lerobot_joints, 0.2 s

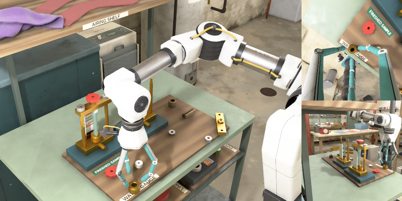R joints 106 -14 -99 77 -74 82 -12, 367 277 70, 0 0 -100, 18 -98 0, 48, tips 0 -31 200, 27 15 200, -26 15 199. Torso joints 336. Base. Camera -220 805 889, 58 -59 -56, -70 -71 2
{"j1.pos": 106.3, "j2.pos": -14.1, "j3.pos": -98.6, "j4.pos": 76.8, "j5.pos": -74.5, "j6.pos": 81.7, "j7.pos": -11.5, "grip.pos": 28, "thumb_x.pos": 0.0, "thumb_y.pos": -30.7, "thumb_z.pos": 200.0, "index_x.pos": 26.6, "index_y.pos": 15.3, "index_z.pos": 199.8, "middle_x.pos": -25.9, "middle_y.pos": 15.1, "middle_z.pos": 199.4, "t1.pos": 335.8, "forward.pos": 0.0, "left.pos": 0.0, "turn_left.pos": 0.0}

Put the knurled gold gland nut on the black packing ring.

{"j1.pos": 106.2, "j2.pos": -14.1, "j3.pos": -98.7, "j4.pos": 76.8, "j5.pos": -74.5, "j6.pos": 81.6, "j7.pos": -11.5, "grip.pos": 27, "thumb_x.pos": 0.0, "thumb_y.pos": -30.9, "thumb_z.pos": 200.0, "index_x.pos": 26.8, "index_y.pos": 15.3, "index_z.pos": 199.8, "middle_x.pos": -26.2, "middle_y.pos": 15.3, "middle_z.pos": 199.7, "t1.pos": 335.8, "forward.pos": 0.0, "left.pos": -0.2, "turn_left.pos": 0.0}
